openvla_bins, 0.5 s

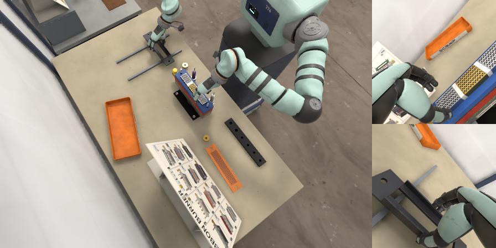R -140 -393 1074, -3 31 95, -82 54 -20, 47, tips 12 10 105, 18 69 106, 3 70 105. L 66 -116 863, -2 32 95, 83 -53 20, 44, tips 13 -11 105, 17 -68 105, 3 -68 105. Base. Camera 940, 2 -32 -95

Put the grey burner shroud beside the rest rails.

128 132 138 128 129 128 102 128 128 128 128 128 128 128 128 128 128 135 146 128 128 126 140 128 128 128 128 128 128 128 128 128 128 128 128
